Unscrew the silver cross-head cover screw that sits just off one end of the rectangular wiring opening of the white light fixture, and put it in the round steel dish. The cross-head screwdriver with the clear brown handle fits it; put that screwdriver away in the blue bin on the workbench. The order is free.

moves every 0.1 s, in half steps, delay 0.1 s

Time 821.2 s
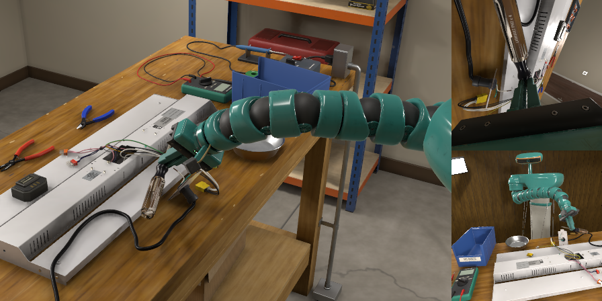C529 R472673546434564540427432487005e570630519

Re493588497
Re492588499
Re492588499
Re492588499
R501496498
hold
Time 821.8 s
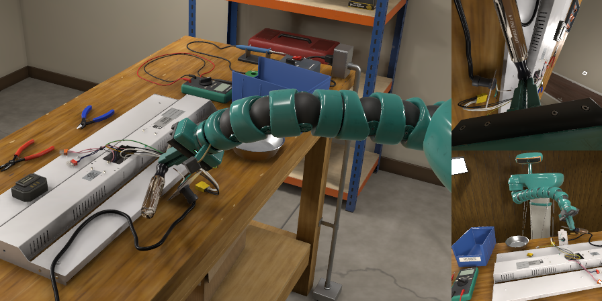C529 R472673546434564540427432487005e570630519

hold
R503498497
Re493584497
Re493584497
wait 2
R517484500502500501500e514510514
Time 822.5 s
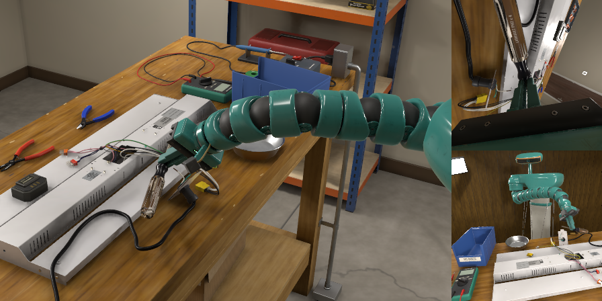C529 R472673545434564540427432487005e570630519

R536472502503498499500e528530531
R559462509507492494500e545526544
R568456514513484488500
R569456521522478483500e548492541
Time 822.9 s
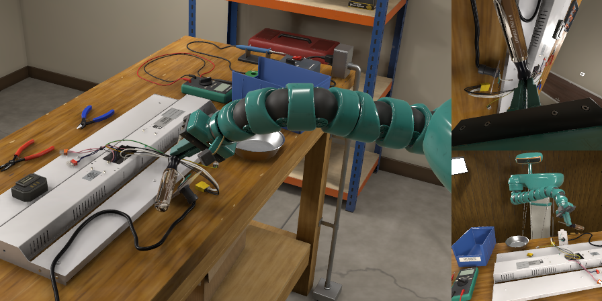C529 R480667546434563540427435482005e576634524

R560464527527472476500
R553472534530468473500
R543474537532466474500
R540480535530464473500
